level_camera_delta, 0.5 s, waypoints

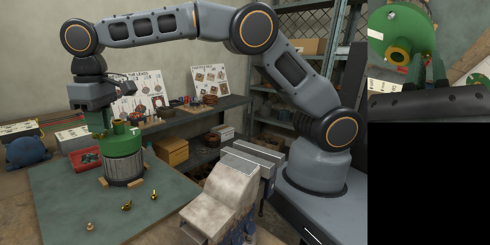R -201 168 453, 0 100 -1, -25 -1 -97, 15. Base. Camera 1259, -1 34 94, 100 2 0

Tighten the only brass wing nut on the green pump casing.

R500508500501415500500 B500500500
